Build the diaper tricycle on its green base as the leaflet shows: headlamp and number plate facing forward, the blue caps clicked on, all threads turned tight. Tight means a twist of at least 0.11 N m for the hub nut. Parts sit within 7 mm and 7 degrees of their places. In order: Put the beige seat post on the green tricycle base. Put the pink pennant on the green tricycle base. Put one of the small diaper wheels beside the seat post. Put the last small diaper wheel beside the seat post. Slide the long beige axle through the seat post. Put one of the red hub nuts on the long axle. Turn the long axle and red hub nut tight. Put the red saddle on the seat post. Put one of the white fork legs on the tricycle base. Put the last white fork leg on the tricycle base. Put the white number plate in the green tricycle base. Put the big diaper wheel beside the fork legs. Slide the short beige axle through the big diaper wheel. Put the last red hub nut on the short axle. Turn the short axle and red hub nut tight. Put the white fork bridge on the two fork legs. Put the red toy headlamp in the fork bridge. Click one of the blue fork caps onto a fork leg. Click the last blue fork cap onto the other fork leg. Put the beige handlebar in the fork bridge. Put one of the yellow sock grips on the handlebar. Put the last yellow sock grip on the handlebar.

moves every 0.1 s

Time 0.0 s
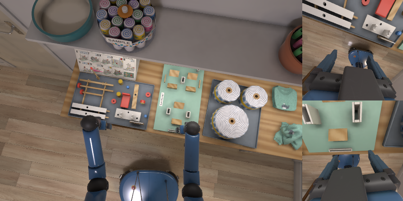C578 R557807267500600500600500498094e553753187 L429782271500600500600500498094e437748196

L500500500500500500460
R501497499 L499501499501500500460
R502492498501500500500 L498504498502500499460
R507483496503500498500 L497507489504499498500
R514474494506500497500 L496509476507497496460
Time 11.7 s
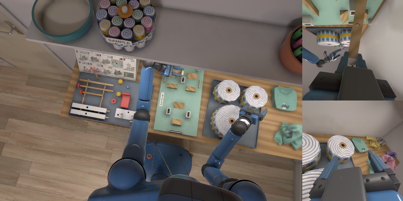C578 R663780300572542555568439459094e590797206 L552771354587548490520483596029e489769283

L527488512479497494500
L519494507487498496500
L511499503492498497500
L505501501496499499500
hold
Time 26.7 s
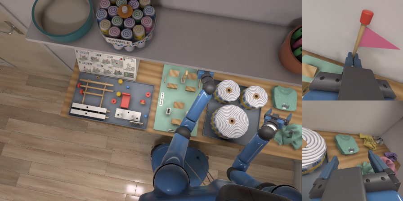C578 R704789294572542555568439459094e631806200 L588792380500543590600500500007e549787260

hold
hold
hold
hold
L498502500
L497505500501501500500
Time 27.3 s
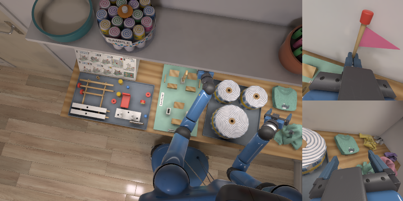C578 R704789294572542555568439459094e631806200 L588794380500543590600500500007e549788260

L498506500
L499507500
L500513499
L500518499
L500517500
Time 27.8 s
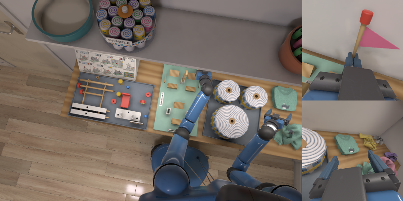C578 R704789294572542555568439459094e631806200 L588800380501542591600500499007e548789258

L500514500
L500508500499500500500
L500504499
L500501500
hold
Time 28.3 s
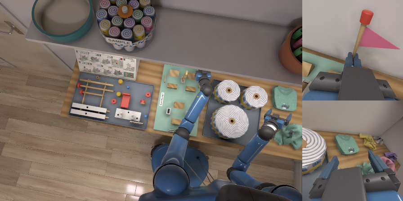C578 R704789294572542555568439459094e631806200 L588804380501542591600500499007e548789258

hold
hold
L500501500500500500517
hold
hold
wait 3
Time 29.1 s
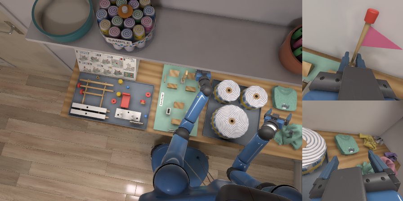C578 R704789294572542555568439459094e631806200 L588804380501542591600500499024e548789258

R498498501501500502500 L500498497
R496496503503500505500 L500496493
R494496508507500513500 L500494489
R494499513511500522500 L499493484
R494501515514500529500 L501491478499501500500
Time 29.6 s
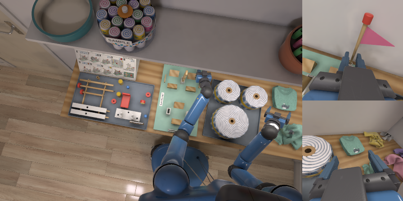C578 R701788297563550560578457454094e634805205 L588802375501542591600500499024e547792255

R495502515516500533500 L506488472498501501500
R495501514518500535500 L515487465495503501540
R496501513518500536500 L526487458491505502540
R496500513518500536500 L535487454489508503540
R496500515519499536500 L542489454487510504540
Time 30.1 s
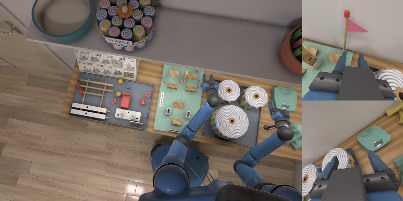C578 R699789305526557578582529451094e642803210 L598795355507553585600502491045e549795247

R496502517519499535500 L545491455485512505536
R497503518518499535500 L547492456484513506500
R498504519517499534500 L548494456484515506500
R501506519516499531500 L549496457484517506500
R502508518513499524500 L550497458484518506500
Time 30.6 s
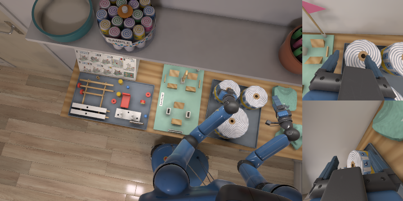C578 R698791314496537593549582469094e647803211 L621792334518573566594506468081e562789248

R502509517509500515500 L551499458485519507500
R501507512505500508500 L551502459485520507500
R500503505 L551505461485521507500
L546509467487520506500
L538514476490516504500
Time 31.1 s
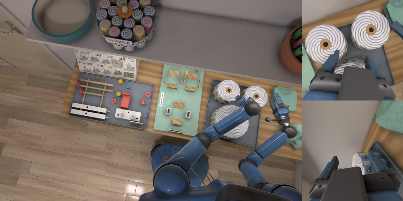C578 R699794320489525596530593479094e649802212 L651794311526591532573503432081e577776251

L526516486493511503500
L514514495496506501500
L506510500
hold
hold
